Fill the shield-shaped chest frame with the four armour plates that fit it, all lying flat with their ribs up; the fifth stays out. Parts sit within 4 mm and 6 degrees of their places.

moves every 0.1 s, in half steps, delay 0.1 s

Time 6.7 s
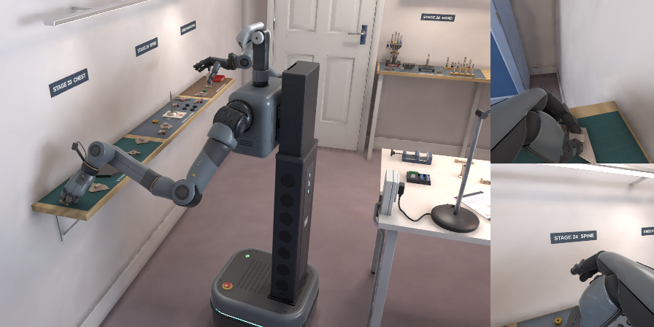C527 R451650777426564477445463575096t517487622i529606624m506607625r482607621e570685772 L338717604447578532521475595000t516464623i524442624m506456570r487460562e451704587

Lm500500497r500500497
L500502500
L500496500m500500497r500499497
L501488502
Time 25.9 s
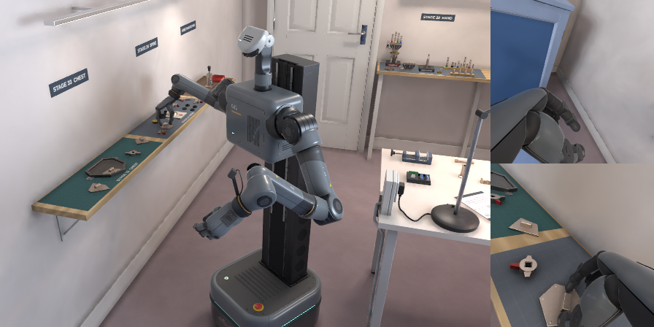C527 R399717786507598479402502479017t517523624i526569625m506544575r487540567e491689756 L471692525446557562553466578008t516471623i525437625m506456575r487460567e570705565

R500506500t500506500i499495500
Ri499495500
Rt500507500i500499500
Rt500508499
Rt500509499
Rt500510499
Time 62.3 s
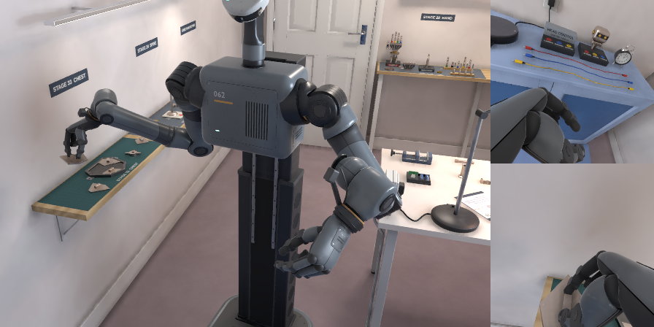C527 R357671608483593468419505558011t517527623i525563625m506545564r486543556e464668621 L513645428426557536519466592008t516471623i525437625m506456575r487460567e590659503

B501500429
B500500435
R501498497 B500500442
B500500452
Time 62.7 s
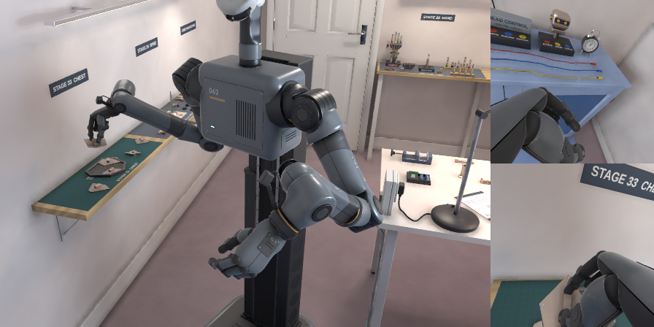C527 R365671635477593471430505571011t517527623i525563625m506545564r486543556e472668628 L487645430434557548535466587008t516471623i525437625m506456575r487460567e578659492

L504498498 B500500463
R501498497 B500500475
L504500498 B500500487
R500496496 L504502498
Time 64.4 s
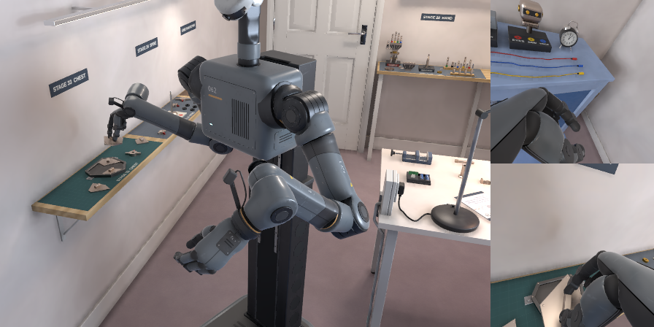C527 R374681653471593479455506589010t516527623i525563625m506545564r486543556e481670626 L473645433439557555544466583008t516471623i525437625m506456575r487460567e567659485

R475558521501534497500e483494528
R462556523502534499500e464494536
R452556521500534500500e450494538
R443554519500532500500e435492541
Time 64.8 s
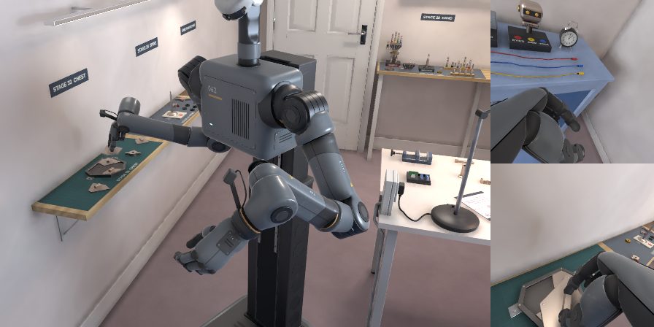C527 R369692657468594486476506597011t517527623i525563625m506545564r486543556e477669631 L473645434439557555544466583008t516471623i525437625m506456575r487460567e567659485

R438552519500530500500e426498521
R444550517500524500500e427506496
R453546512500518500500e441506484
R470538506500512500500e461504488
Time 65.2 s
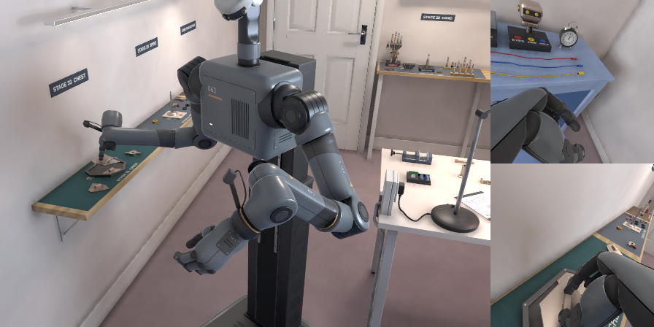C527 R354706662466594493499507600011t517527623i525563625m506545564r486543556e459669634 L472645434439557555544466583008t516471623i525437625m506456575r487460567e567659485

R486532503500506500500
R495522503
R498514501
hold
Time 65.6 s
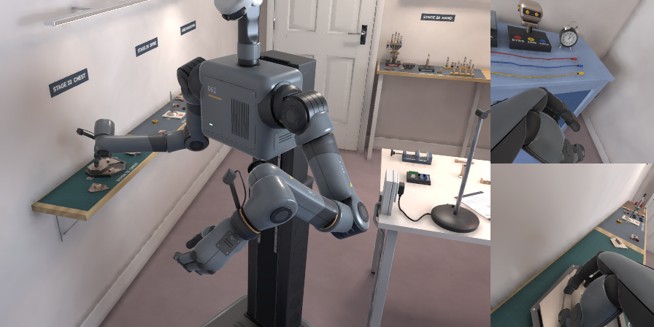C527 R351712662466594495503507600011t517527623i525563625m506545564r486543556e457670633 L473645433439557555544466583008t516471623i525437625m506456575r487460567e567659485

hold
hold
R502498499
hold
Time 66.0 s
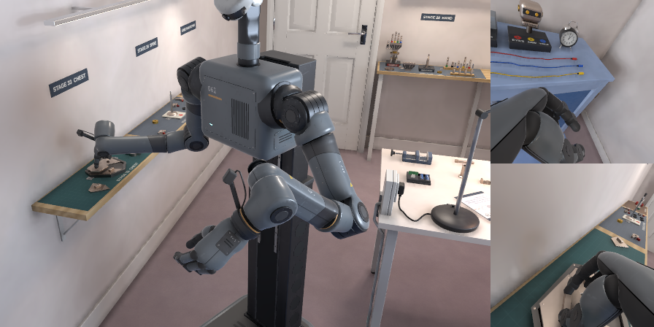C527 R351713662466594495503507600011t517527623i525563625m506545564r486543556e457670633 L473645433439557555544466583008t516471623i525437625m506456575r487460567e567659485

hold
hold
R502500499500496500500
R504502498500494500500
R504504500502496499500
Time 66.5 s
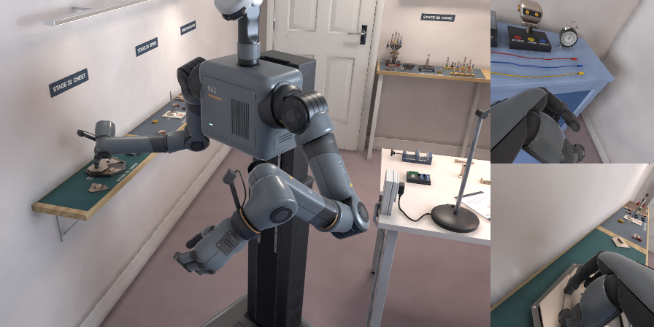C527 R351714662466594494501507600011t517527623i525563625m506545564r486543556e457670633 L473645433439557555544466583008t516471623i525437625m506456575r487460567e567659485

R503506501502498499500
R500508500
R499510498
R499510498
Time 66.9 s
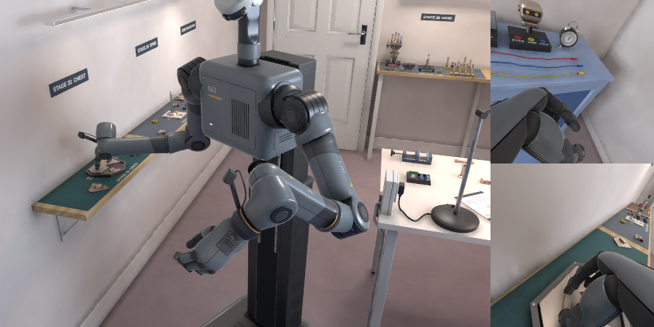C527 R352716662467594494500506600011t517527623i525563625m506545564r486543556e458670633 L473645433439557555544466583008t516471623i525437625m506456575r487460567e567659485

hold
R497506499
hold
hold
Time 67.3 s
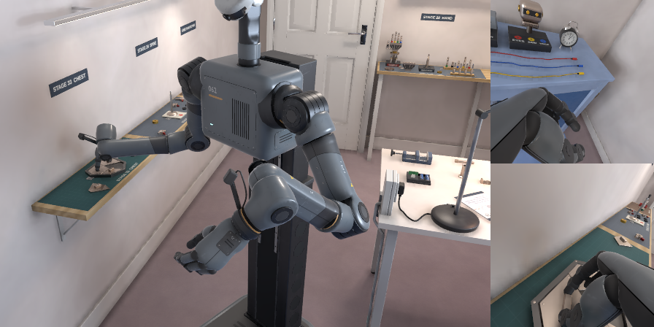C527 R351716662467594494500506600011t517527623i525563625m506545564r486543556e458670633 L473645433439557555544466583008t516471623i525437625m506456575r487460567e567659485

hold
Rt502511497i499489496
R499498498t501504499i500496499
Rt500499500i500501500
R500498500t500499500i500501500
R500494500t500498500i500502500
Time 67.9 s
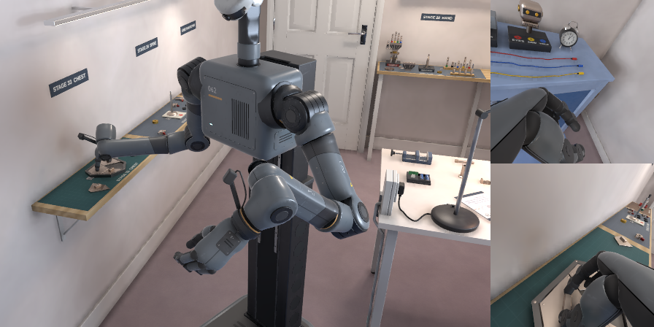C527 R351716662467594494500506600012t516526623i525564625m506545564r486543556e457670633 L473645434439557555544466583008t516471623i525437625m506456575r487460567e567659485

R500490500t500498500i500502500
R500482500t501495500i501507500m500500502r500499502
R500476500t501496500m500499505r500499505
R500472500t500499500i500504499m500498507r500497506
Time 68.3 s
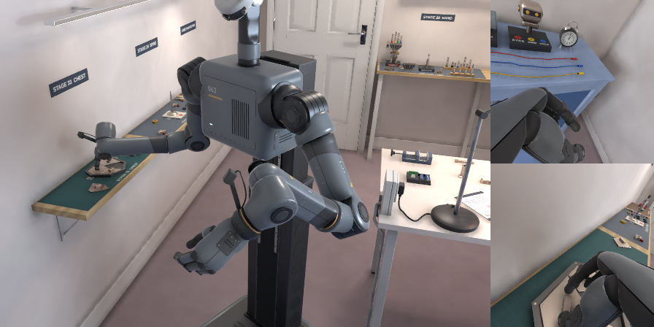C527 R351714662467594494500506600016t516523623i525567626m506545564r486542556e457670633 L473645433439557555544466583008t516471623i525437625m506456575r487460567e567659485

R501472502m500499507r500498506
R500480500m500500506r500499505
Rr500500504
Rm500500503
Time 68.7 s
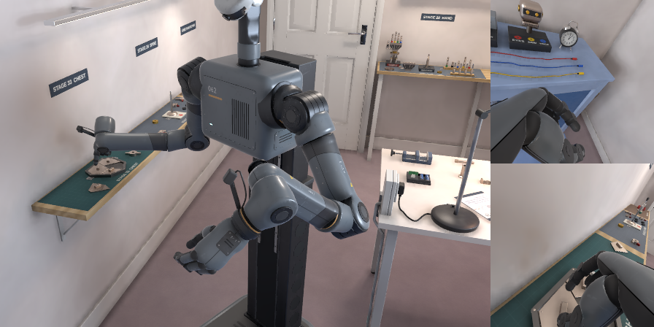C527 R351708662467594494500506600019t517522623i526571625m506543573r487540564e457669634 L473645433439557555544466583008t516471623i525437625m506456575r487460567e567659485

hold
R500498500500498500500m500500501
R500494500500494500500r500500501
R501490497498490501500
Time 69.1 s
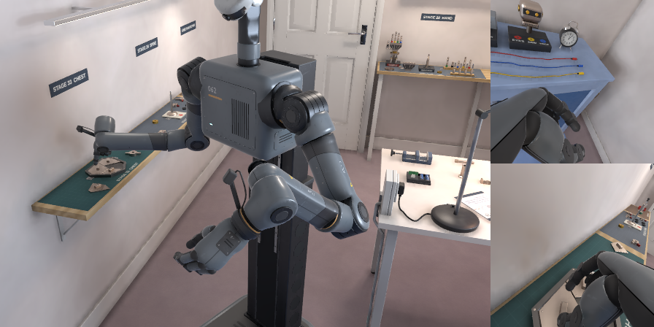C527 R351708662467594494498506600019t517522623i526571625m506543575r487540566e458669634 L473645433439557555544466583008t516471623i525437625m506456575r487460567e567659485

R504482494499484503500e520492517
R506474490499476503500e528488524
R505464488497468504500
R505462487497464504500
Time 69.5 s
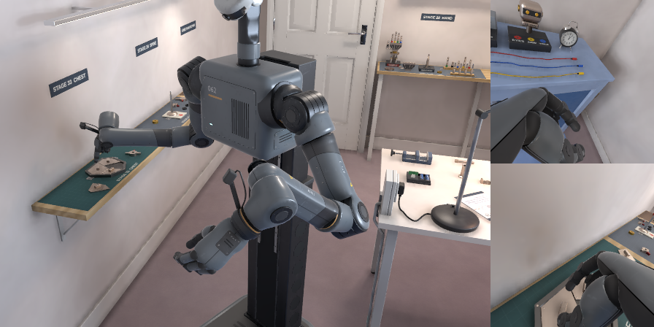C527 R352704660466593488484507599019t517522623i526571625m506543575r487540567e461668637 L473645433439557555544466583008t516471623i525437625m506456575r487460567e567659485

R505462487495464504500
R505466487495464504500
R505470487495462504500
R505474487495462504500e527474536
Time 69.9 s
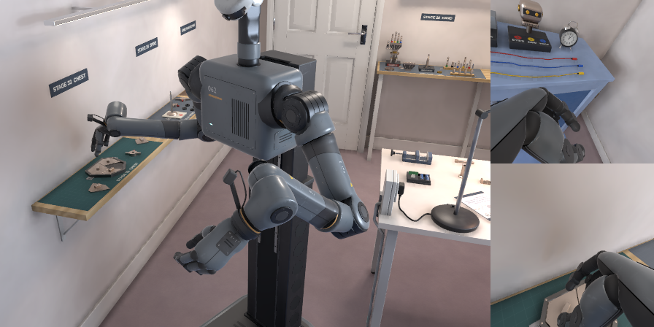C527 R353696657468592477458508590019t517522623i526571625m506543575r487540567e468664643 L473645433439557555544466583008t516471623i525437625m506456575r487460567e567659485

R505478487495462504500e525470537
R505480487495464504500
R505482487495464503500
R505486487495462503500
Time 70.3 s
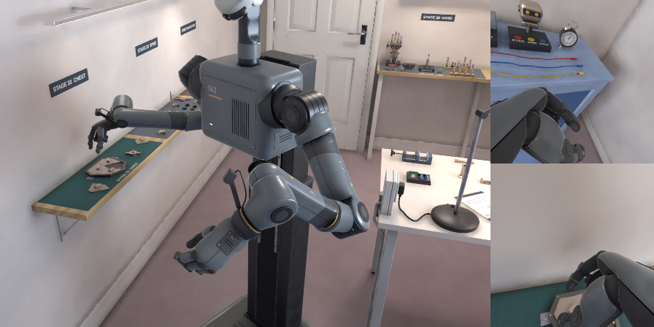C527 R354690653474590465432509572019t517522623i526571625m506543575r487540567e474657652 L473645433439557555544466583008t516471623i525437625m506456575r487460567e567659485

R505490487495462503500
R505492487495464503500
R505496487495464503500
R503496487494464501500
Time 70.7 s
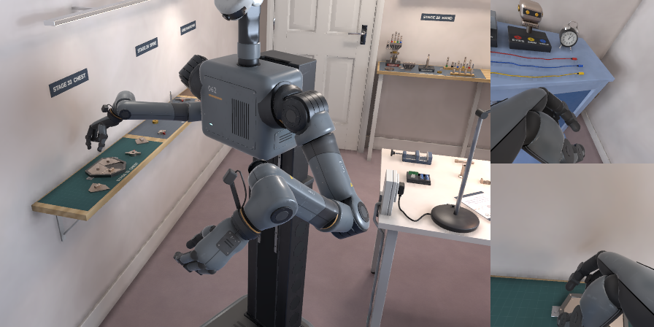C527 R355688650482588457416509553019t517522623i526571625m506543575r487540567e475652657 L473645433439557555544466583008t516471623i525437625m506456575r487460567e567659485

R502498486494462501500
R502500486496462500500
R505504487496464500500
R505504487494464501500
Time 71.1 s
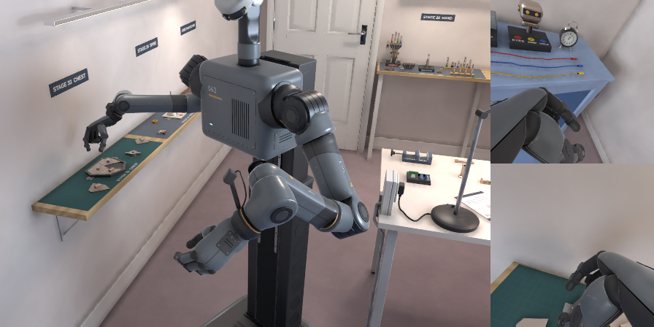C527 R356688646494587450404509527019t517522623i526571625m506543575r487540567e473645663 L473645433439557555544466583008t516471623i525437625m506456575r487460567e567659485

R504506485493462499500
R501510484493462499500
R501514484495462498500
R502516486495464498500
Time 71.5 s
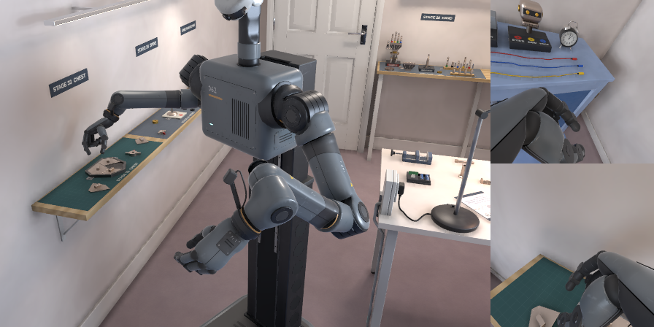C527 R357690643509584447401510499019t517522623i526571625m506543575r487540567e467642665 L473645433439557555544466583008t516471623i525437625m506456575r487460567e567659485

R501518484495464498500
R504522485495462498500
R504526485495462498500
R501530484496464497500
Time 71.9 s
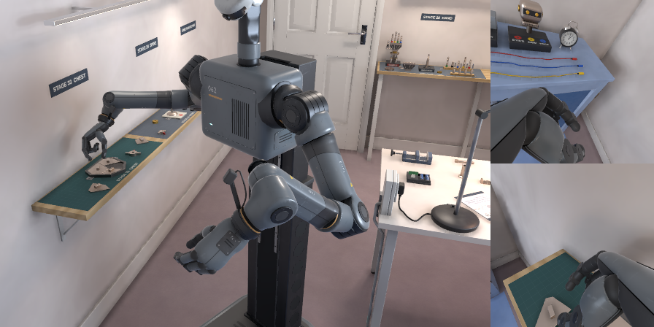C527 R358694639525582448405510471019t517522623i526571625m506543575r487540567e458643665 L473645433439557555544466583008t516471623i525437625m506456575r487460567e567659485

R501534484496464497500
R503538483496464497500
R502534486496466497500
R501528488496472497500
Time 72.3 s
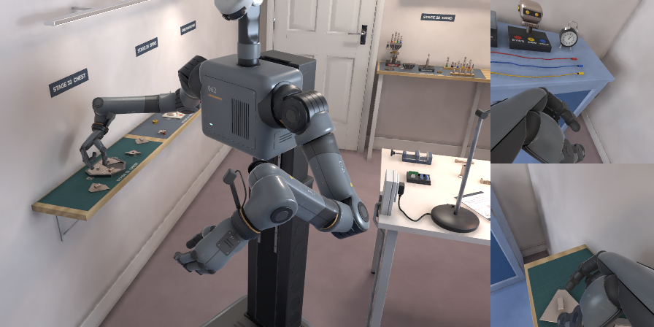C527 R359702636540580454416511446019t517522623i526571625m506543575r487540567e446644661 L473645433439557555544466583008t516471623i525437625m506456575r487460567e567659485

R501520493499480498500
R502514495499488498500
hold
R500500500500498500500
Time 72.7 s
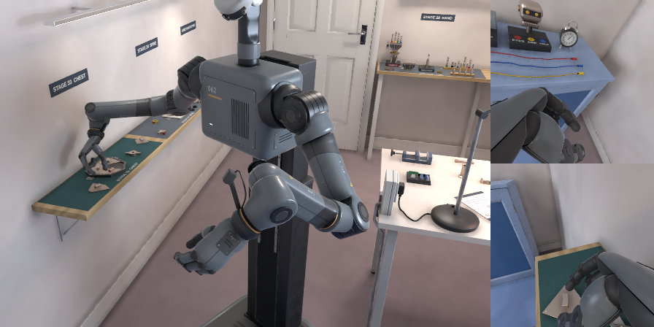C527 R359706634547578459425511435019t517522623i526571625m506543575r487540567e438645658 L473645433439557555544466583008t516471623i525437625m506456575r487460567e567659485

R500500500
hold
hold
hold
R500506496500498500500
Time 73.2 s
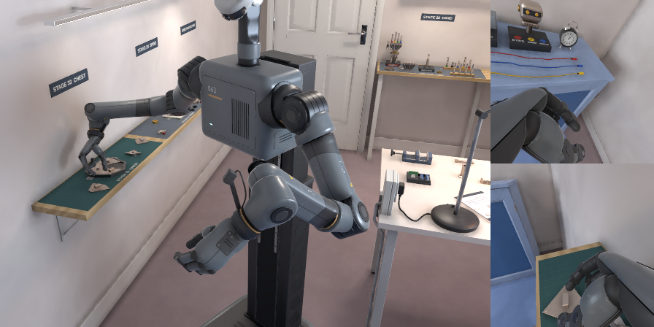C527 R359706634547578459425511435019t517522623i526571625m506543575r487540567e438645658 L473645433439557555544466583008t516471623i525437625m506456575r487460567e567659485

R497512488500496500500
R494522478500492500500
R491530473503490501500
R492534475503490501500
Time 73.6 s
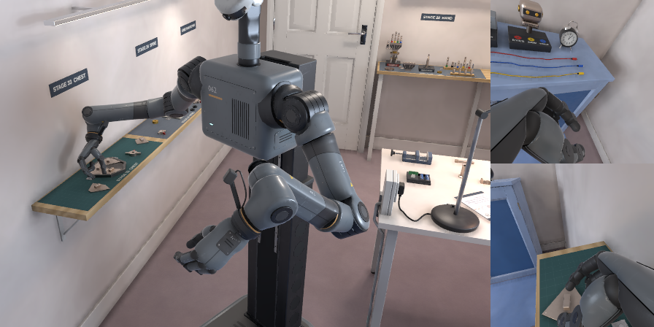C527 R359710631549578461428511432019t517522623i526571625m506543575r487540567e436646656 L473645434439557555544466583008t516471623i525437625m506456575r487460567e567659485

R496530482500494500500
R499524489500496500500
R501520497
R500514500
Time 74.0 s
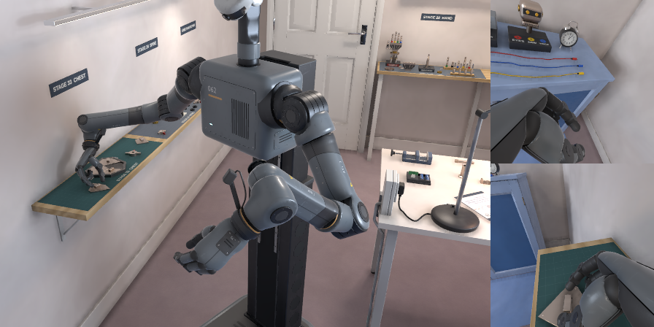C527 R358716627550579464431511428019t517522623i526571625m506543575r487540567e431648651 L473645433439557555544466583008t516471623i525437625m506456575r487460567e567659485

R502510499
hold
hold
Rt500502500i500499500
Rt500505500i499496500
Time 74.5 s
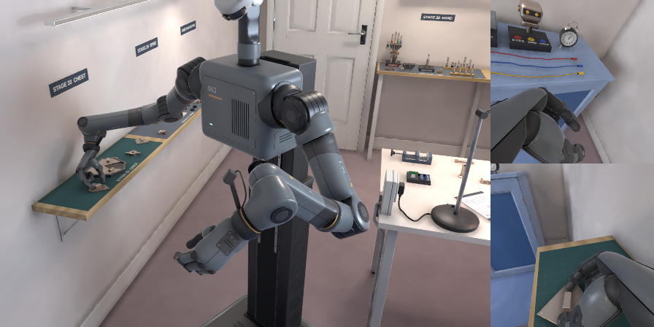C527 R358718627550579464431511428018t517522623i526571625m506543575r487540567e431649651 L473645433439557555544466583008t516471623i525437625m506456575r487460567e567659485

hold
Rt500504500
Rt500504500
Ri500501500
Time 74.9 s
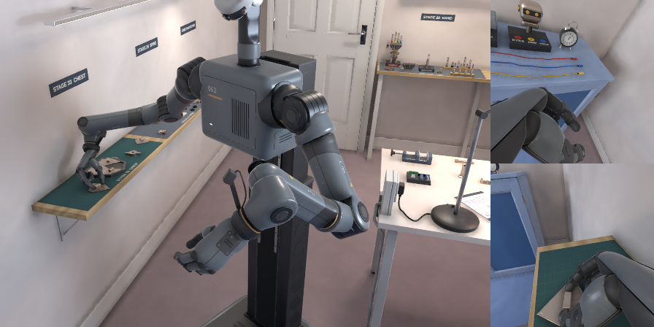C527 R358718627550579464431511428012t517527623i525568625m506543575r487540567e431649651 L473645433439557555544466583008t516471623i525437625m506456575r487460567e567659485

Rt500504500
Rt500501500i500499500
Rt500505499i499494499m500500498r500501498
Ri499493499m500500497r500500497
Rt500506498
Rt501507498m500500497r500500497
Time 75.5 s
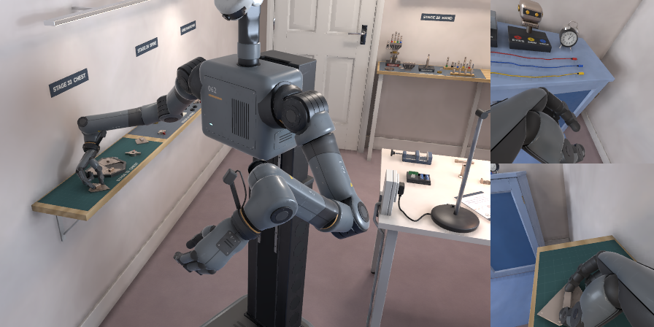C527 R358718627550579464431511428010t517529624i525567625m506544573r487540564e431649651 L473645433439557555544466583008t516471623i525437625m506456575r487460567e567659485

Ri500494498m500500497r500500497
Rm500500497r500500497
Rt501506499m500500497r500500497
Re498494505
Rm500500497r500501498e494480514
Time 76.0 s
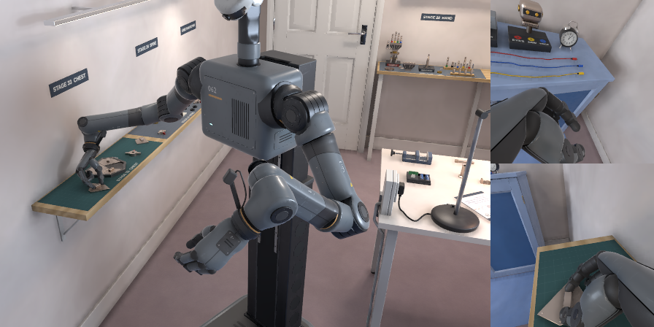C527 R358718627550579464431511428009t517530623i525567624m506544569r487540560e431648651 L473645433439557555544466583008t516471623i525437625m506456575r487460567e567659485

R499500503e489466523
Re486458525
R501500502m500501499r500501499e484458521
Re483460515
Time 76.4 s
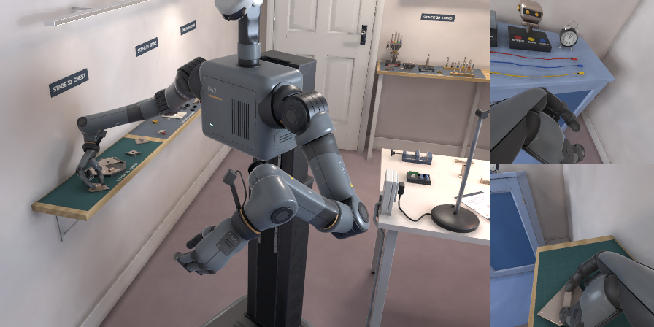C527 R358718627550579464431511428009t517530623i525567624m506544566r487541559e429642655 L473645433439557555544466583008t516471623i525437625m506456575r487460567e567659485

R501494502
R501486502
R502476499498504501500
R502470499498508501500
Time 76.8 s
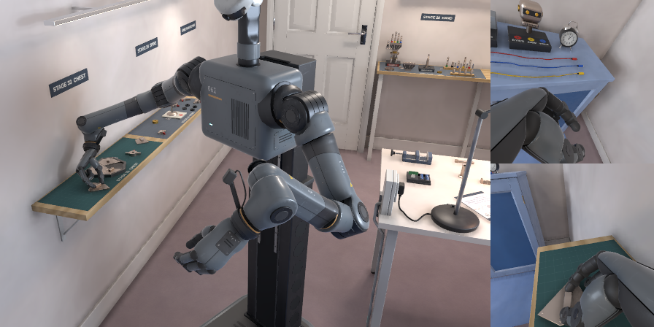C527 R358717628550579464431512428010t516530623i525567624m506545566r487542558e427637657 L473645433439557555544466583008t516471623i525437625m506456575r487460567e567659485

R506470504500514500500
R510472506500522500500t501507498i499492499m500500499e537470535
R514482506500530500500t501509498i499491498r500501499e547470537
R517492507500536500500t502510497i499489497m500500498e553476534
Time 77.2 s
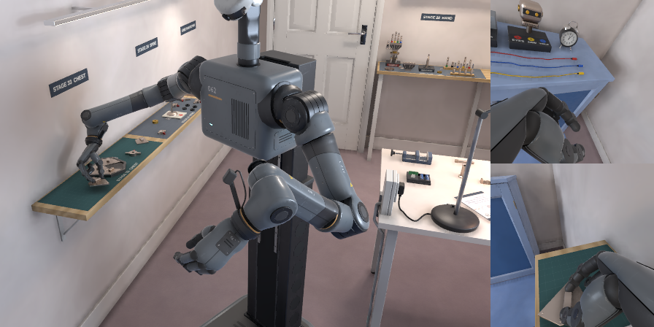C527 R359711628546579459424511436010t516530623i525567625m506545565r487542558e433632664 L473645433439557555544466583008t516471623i525437625m506456575r487460567e567659485

R520496508500538500500t503512497i499488497r500501499
R518496509500538500500t503513496i499487496r500500499
R518496509498538501500t503514496
R518496509498538501500i499487496
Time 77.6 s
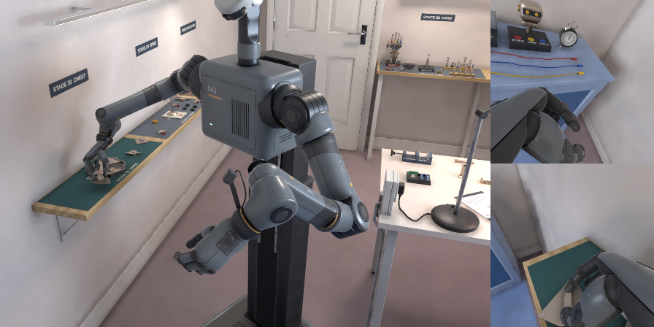C527 R362709630533579448409512460009t516530623i525566625m506545564r486543557e445626670 L473645434439557555544466583008t516471623i525437625m506456575r487460567e567659485

R520496508500538500500
R520494508500538500500e529452519
R518496509500538500500
R516498510502536499500e512448512
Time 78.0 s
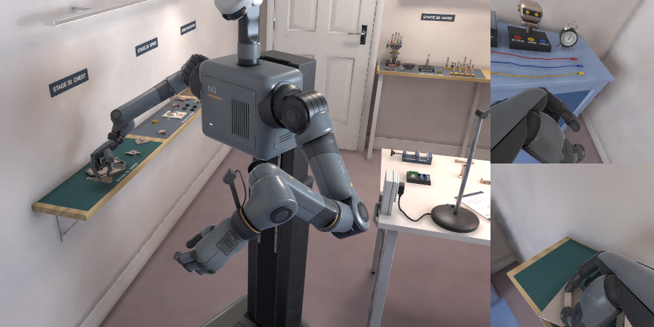C527 R366708632515579440401511491008t515530623i525566625m506545563r486543556e455615676 L473645434439557555544466583008t516471623i525437625m506456575r487460567e567659485

R513498509502532499500e532484506
R512498507500528500500e550516502
R512496505498528501500e565536497
R511494504499530503500e594580478
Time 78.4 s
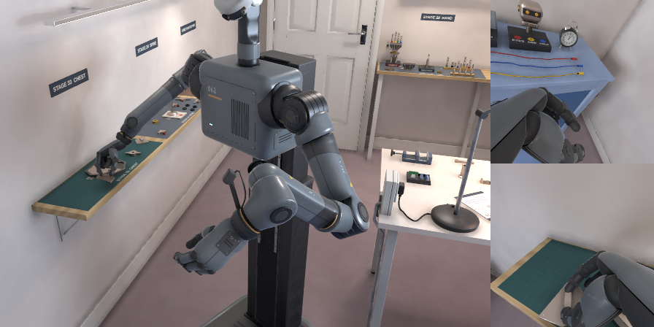C527 R368708634503579439401512511008t515530623i525566625m506545563r486543556e461614676 L473645433439557555544466583008t516471623i525437625m506456575r487460567e567659485

R512494505499536503500t505513497i499486496e612610456
R512496510501540502500
R512496510501538502500
R511496508500538500500
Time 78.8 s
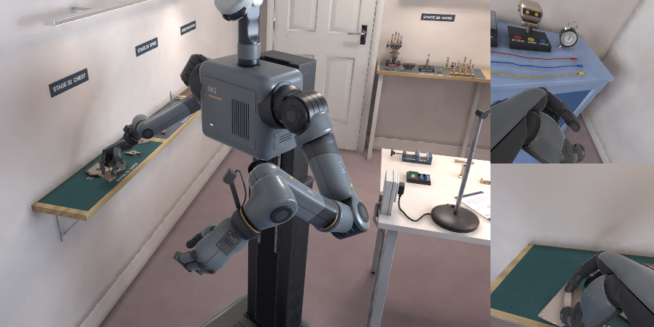C527 R370707635486579440408511536009t516530623i525566625m506545563r486543556e482633668 L473645434439557555544466583008t516471623i525437625m506456575r487460567e567659485

R511496508500538500500
R512496510500538500500
R512496510500538500500
R510496511501538502500
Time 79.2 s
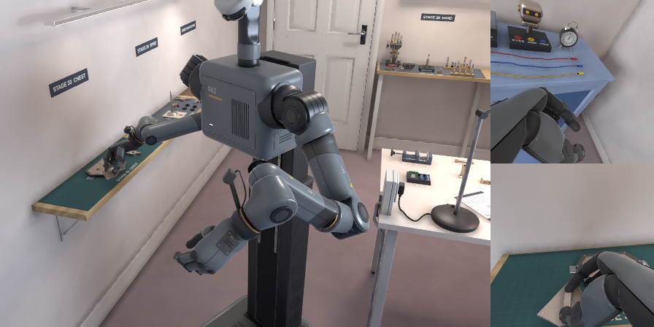C527 R372706638468579447424512564009t517530624i525566625m506545563r486543556e497652647 L473645434439557555544466583008t516471623i525437625m506456575r487460567e567659485

R508498512503538501500
R508498512502538499500e509528442
R506496513500538500500e505512469
R506498513500536500500e503508479
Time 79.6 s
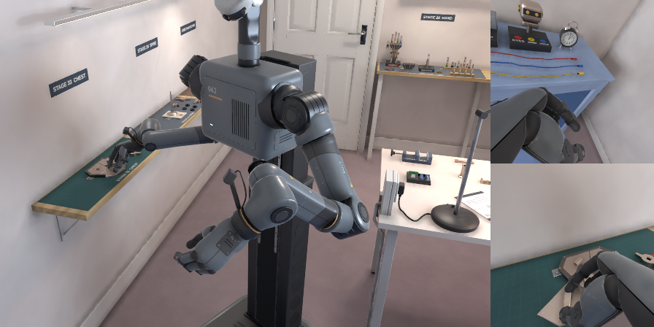C527 R374706641456579458443512581009t517530624i525566625m506545563r486543556e499658635 L473645433439557555544466583008t516471623i525437625m506456575r487460567e567659485

R507498514500536500500e499508485
R506496513500538500500e495508494
R504498513500538500500e490506503
R503498516500538500500e485504510
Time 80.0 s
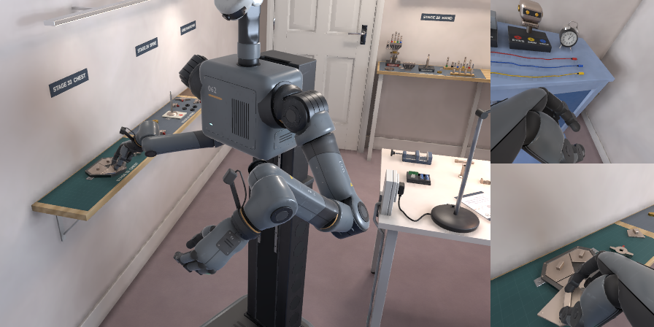C527 R375705644446579471468512594009t517530624i525566625m506545563r486543556e499660632 L473645434439557555544466583008t516471623i525437625m506456575r487460567e567659485

R503498519500538500500e481504516
R503498519500538500500e475504521
R501498520500538500500e469502524
R500498522500538500500t502514496e464502527
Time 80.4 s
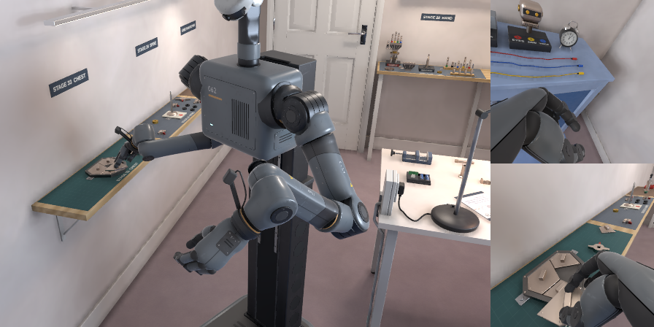C527 R376705649440579490500512599009t517530624i525566625m506545563r486543556e493661636 L473645434439557555544466583008t516471623i525437625m506456575r487460567e567659485

R496500524500538500500e459502529
R494500528500538500500e451502531
R489500532500538500500e448510517
R482502540500538500500e445520496
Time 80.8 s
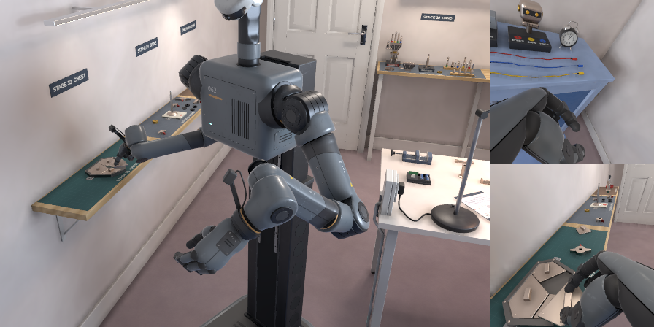C527 R375705654439579505524513596009t516530623i525566625m506545563r486543556e486661641 L473645433439557555544466583008t516471623i525437625m506456575r487460567e567659485

R476504543500536500500e442524486
R474512542500532500500
R475520539500526500500e450522475
R481526529500518500500
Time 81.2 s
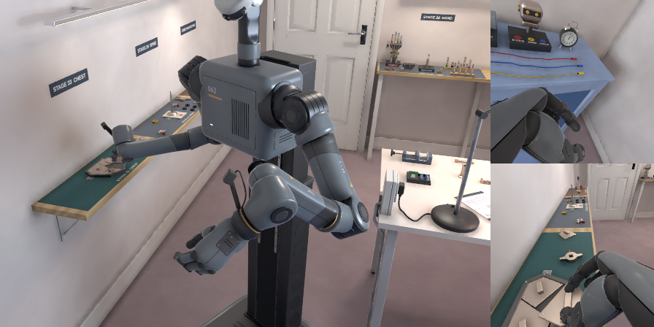C527 R370708665443579522551513585009t516530623i525566625m506545563r486543556e471667637 L473645433439557555544466583008t516471623i525437625m506456575r487460567e567659485

R490526516500510500500
R495520509
R499514503
R502508499
